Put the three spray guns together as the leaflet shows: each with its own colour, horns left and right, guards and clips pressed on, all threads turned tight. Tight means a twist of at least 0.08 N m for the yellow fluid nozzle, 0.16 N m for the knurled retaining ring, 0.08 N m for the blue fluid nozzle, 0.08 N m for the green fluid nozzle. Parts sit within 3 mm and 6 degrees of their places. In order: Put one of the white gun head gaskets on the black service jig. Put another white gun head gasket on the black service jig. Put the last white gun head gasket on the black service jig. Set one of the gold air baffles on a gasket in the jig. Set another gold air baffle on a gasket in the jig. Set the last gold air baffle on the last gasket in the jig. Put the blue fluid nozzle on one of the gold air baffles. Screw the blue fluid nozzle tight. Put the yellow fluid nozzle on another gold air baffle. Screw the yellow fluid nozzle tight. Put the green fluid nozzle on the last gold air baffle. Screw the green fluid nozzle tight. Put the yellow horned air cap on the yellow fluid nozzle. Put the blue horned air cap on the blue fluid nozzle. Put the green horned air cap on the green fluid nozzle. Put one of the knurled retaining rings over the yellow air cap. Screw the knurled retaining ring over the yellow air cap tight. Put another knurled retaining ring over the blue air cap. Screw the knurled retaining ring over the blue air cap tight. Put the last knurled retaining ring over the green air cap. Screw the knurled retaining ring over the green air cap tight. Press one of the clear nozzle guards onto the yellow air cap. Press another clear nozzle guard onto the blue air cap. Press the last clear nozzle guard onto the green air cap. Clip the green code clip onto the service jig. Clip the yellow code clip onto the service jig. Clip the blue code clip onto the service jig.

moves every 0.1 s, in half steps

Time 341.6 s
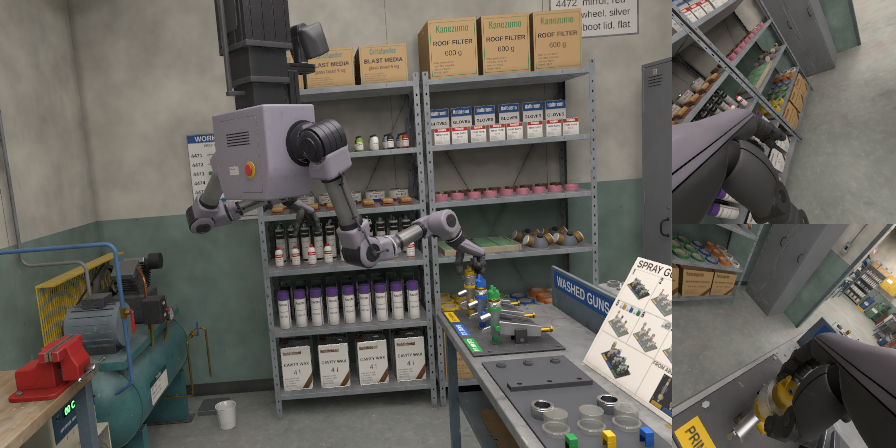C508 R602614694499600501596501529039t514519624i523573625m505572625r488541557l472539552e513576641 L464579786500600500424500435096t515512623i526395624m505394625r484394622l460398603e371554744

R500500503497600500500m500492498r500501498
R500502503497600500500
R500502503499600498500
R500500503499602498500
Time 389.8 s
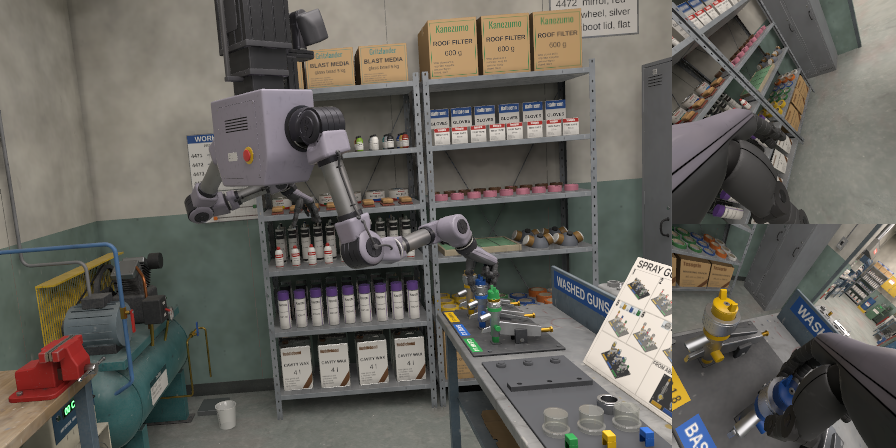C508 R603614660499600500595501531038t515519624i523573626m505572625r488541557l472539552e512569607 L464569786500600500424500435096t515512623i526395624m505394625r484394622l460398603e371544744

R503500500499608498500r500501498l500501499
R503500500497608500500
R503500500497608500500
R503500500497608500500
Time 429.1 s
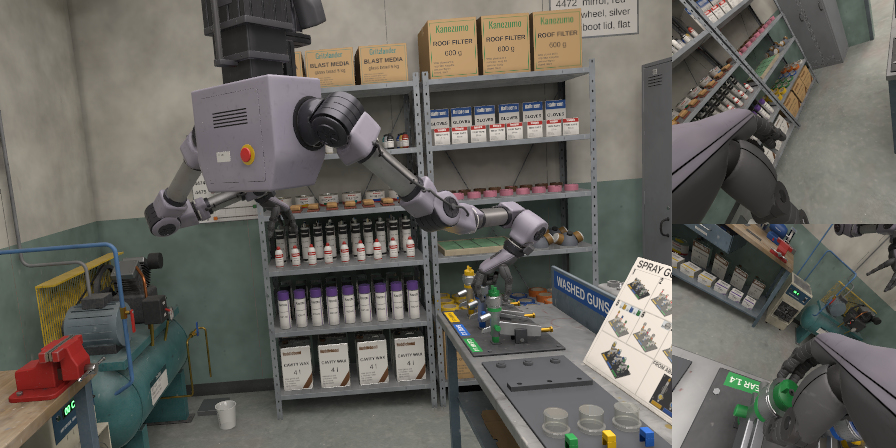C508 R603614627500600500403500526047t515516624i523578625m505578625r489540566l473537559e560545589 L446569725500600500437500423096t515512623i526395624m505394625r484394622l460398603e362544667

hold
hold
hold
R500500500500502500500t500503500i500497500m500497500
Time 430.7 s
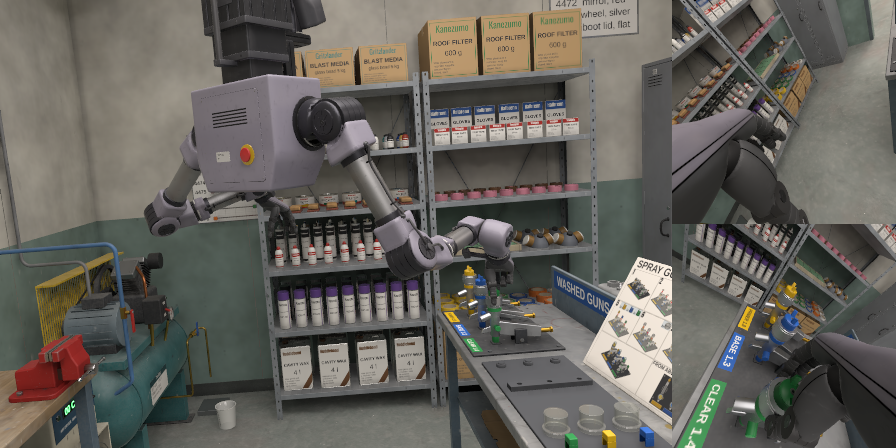C508 R603614627499600500537501593039t515519624i523573625m505573625r489540560l473537555e538564551 L446569725500600500437500423096t515512623i526395624m505394625r484394622l460398603e362543667

R503498500502606499500r500501497l500501498
R503500500499608498500
R503498500499608498500
R503498500499610498500r500501498l500501498
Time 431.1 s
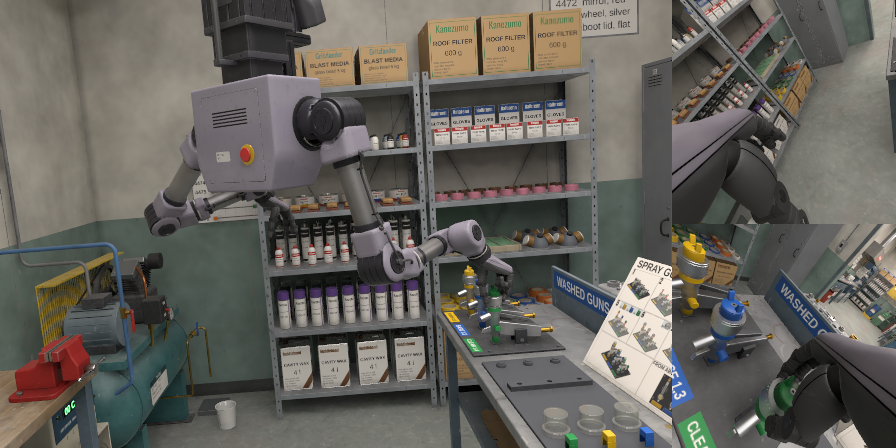C508 R603614627499600501592500538039t514519624i523573625m505573625r488541558l473538553e521570561 L446569725500600500437500423096t515512623i526395624m505394625r484394622l460398603e362544667

R504500499497606500500
R504498499497610500500
R502498499497610500500
R502500499497608500500t502518497i499492499r500501499l500501499
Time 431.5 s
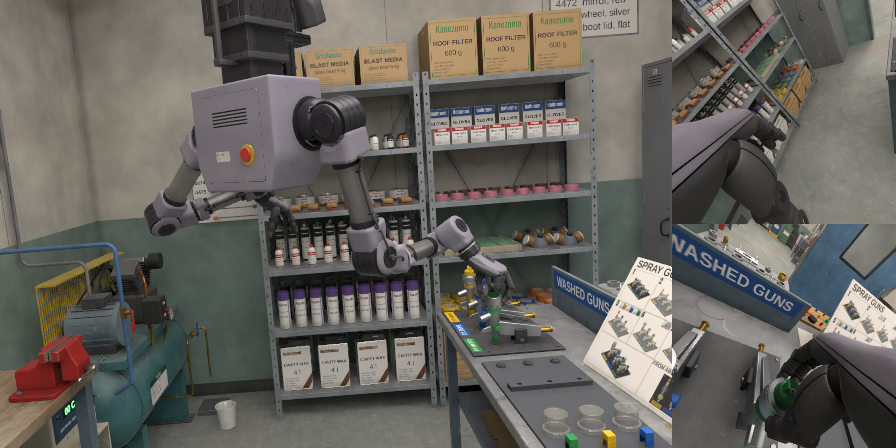C508 R603614627500600501591500459039t514519624i523572625m505573625r488542556l472539551e519569580 L446569725500600500437500423096t515512623i526395624m505394625r484394622l460398603e362544667

R502498499497606500500
R500498497498608501500
R500500497498610501500
R500500497497610502500
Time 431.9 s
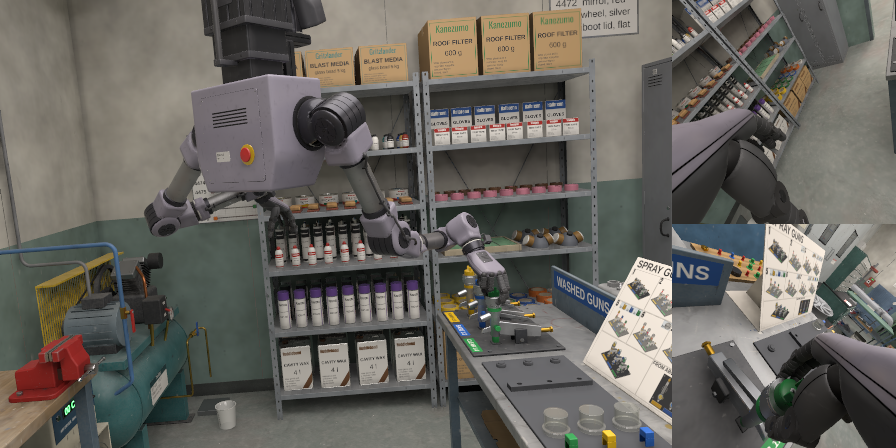C508 R604614627501600501532500405039t514519624i523572625m505573625r488543555l472540551e530560597 L446569725500600500437500423096t515512623i526395624m505394625r484394622l460398603e362544667

R499498498498602504500
R499498498500562503500
R499498498500524503500
R499498498t504518497
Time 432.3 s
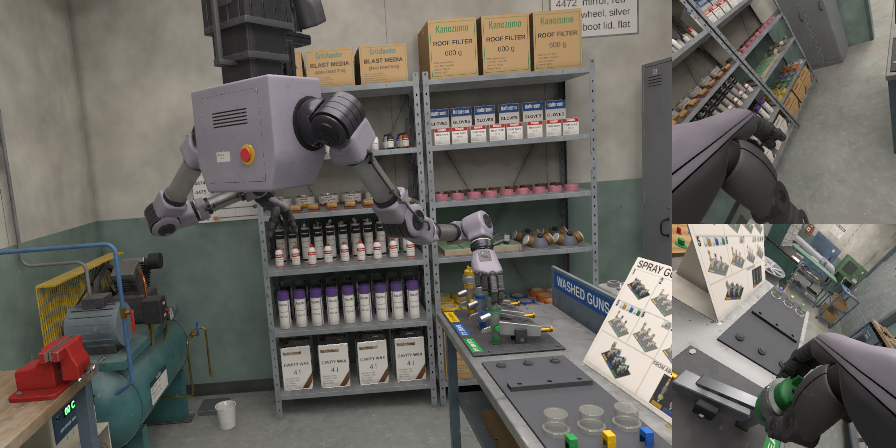C508 R603614627501600500495500400039t514519624i523573626m505573625r488543555l472540551e540551605 L446569725500600500437500423096t515512623i526395624m505394625r484394622l460398603e362544667

hold
hold
hold
Rt501509499i500496499m500496499
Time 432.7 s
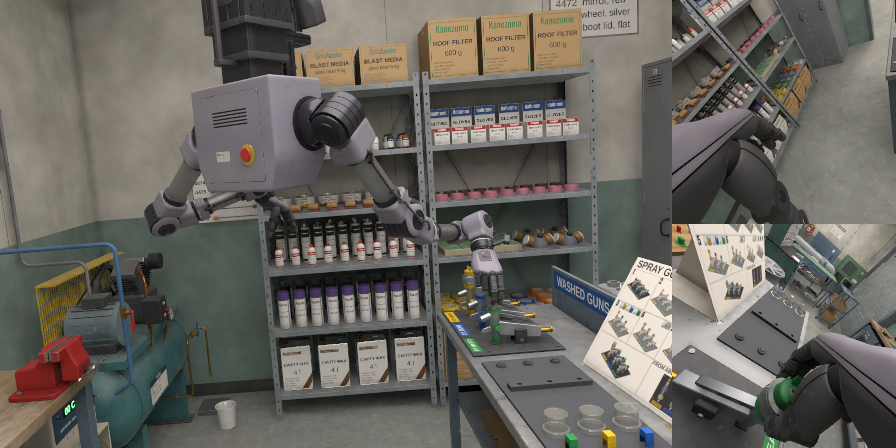C508 R603614627500600500495500400039t515519624i523573626m505573625r488543555l472540551e540551605 L446569725500600500437500423096t515512623i526395624m505394625r484394622l460398603e362543667

R499498498500496500500t499500500i500499500m500501500
Rt500499500i500501500
R500500500498488501500m500501500
R501500502500452500500t500500499i500501500m500501500
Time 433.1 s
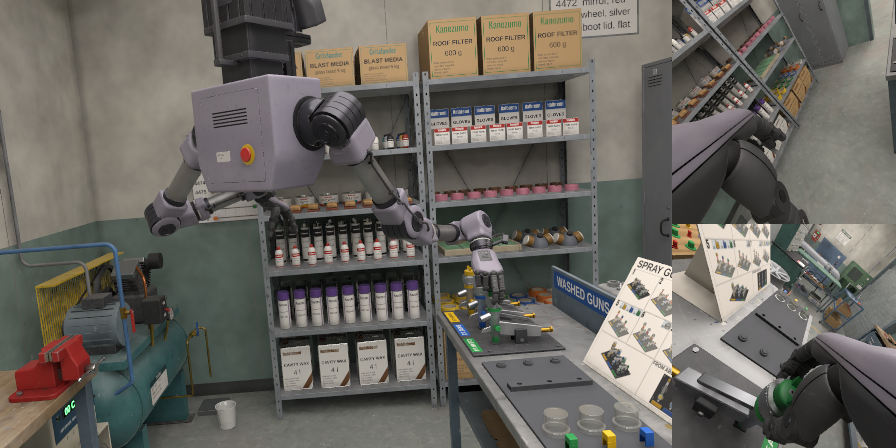C508 R604614627500600500505500400043t515516625i523574626m505574626r488543555l472540551e539552604 L447569725500600500437500423096t515512623i526395624m505394625r484394622l460398603e362543667

R500502500500414500500i500502500m500502500
R499502498500398500500t500497500i500503500m500503500
R500500500500390500500
R500500500502392499500i500502500r500500501
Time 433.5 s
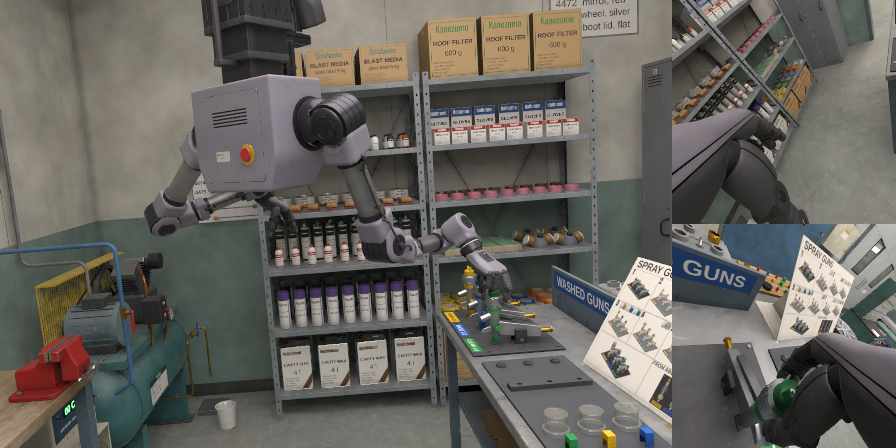C508 R603614627499600500573501432048t515514624i523577626m505577626r488543555l472540551e525564592 L446569725500600500437500423096t515512623i526395624m505394625r484394622l460398603e362543667

R500502500502394499500t500501500r500498505l500499504
R500500500500392497500r500498507l501498506
R500500500502392499500r500497507l501498507
R500500500502392499500t500501500r500499505
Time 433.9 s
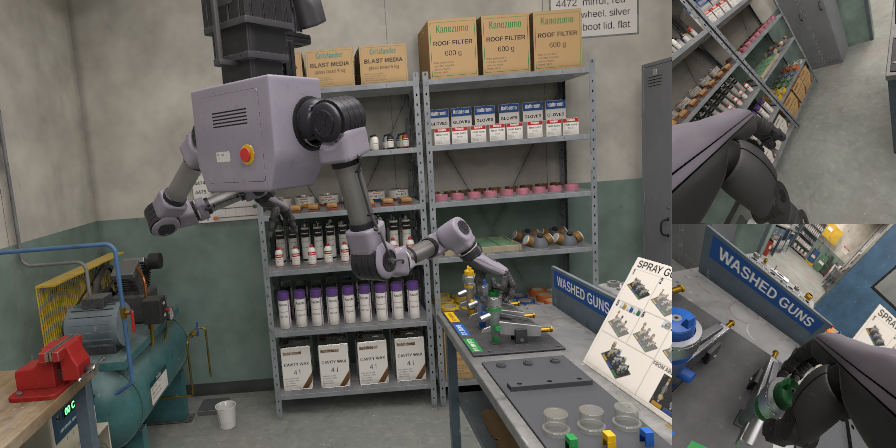C508 R603614627500600499600500506047t515515624i523577626m505578626r489540563l473538557e518570574 L446569725500600500437500423096t515512623i526395624m505394625r484394622l460398603e362543667

R503498500502390499500r500500504l500500503
R501498502503392500500
R500500500503392500500l500500501
R500500500501392502500
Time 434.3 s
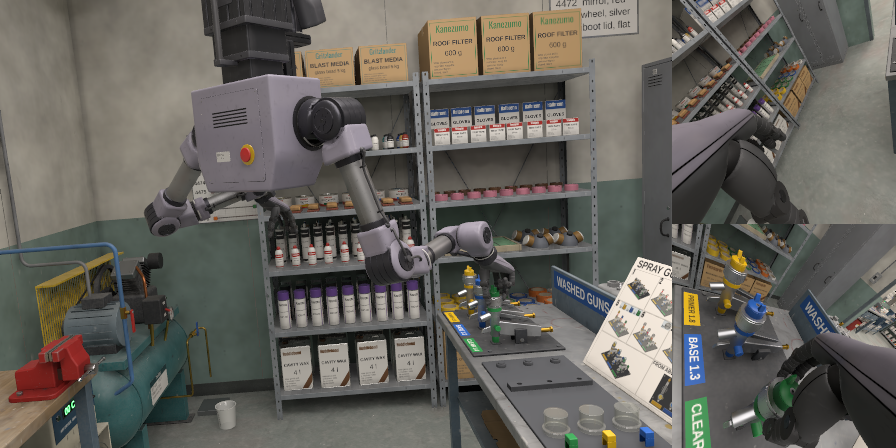C508 R603614627501600499565500576047t515516624i523577626m505578626r489540566l473538559e526569556 L446569725500600500437500423096t515512623i526395624m505394625r484394622l460398603e362543667

R500498500501392502500
R501496502502392503500
R500498500502392503500
R500498500502392503500
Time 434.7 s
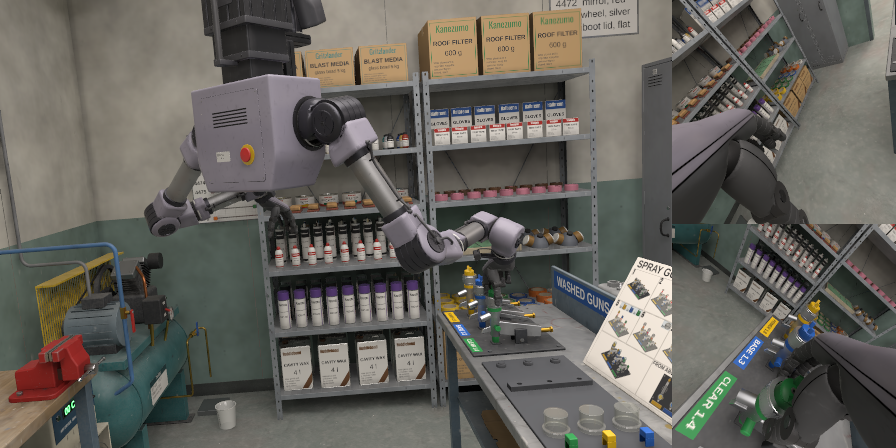C508 R603614627501600499489501599047t515516624i523577626m505578626r489540566l473538559e543561553 L446569725500600500437500423096t515512623i526395624m505394625r484394622l460398603e362543667

R500498500501392502500
R501496502500390503500
R500496503500390503500
R501498502500392503500
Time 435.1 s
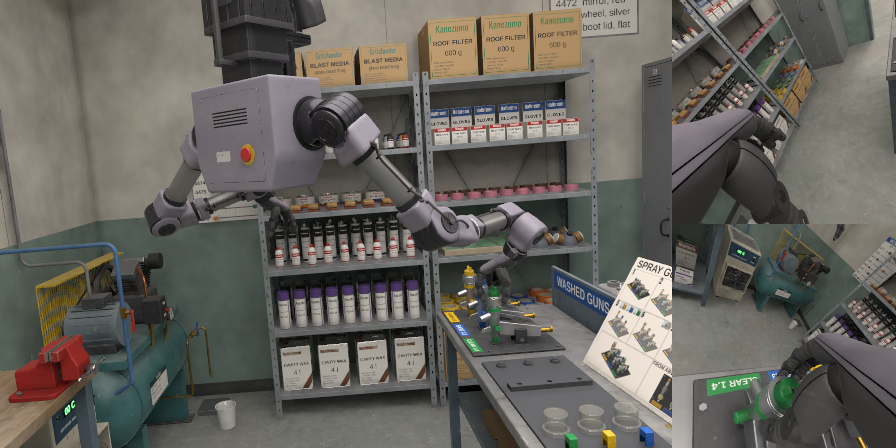C508 R604614627501600500420501560047t515516624i523577626m505578626r489540566l473538559e555553572 L446569725500600500437500423096t515512623i526395624m505394625r484394622l460398603e362544667

R497498500500398503500
R497494502500436503500
hold
hold
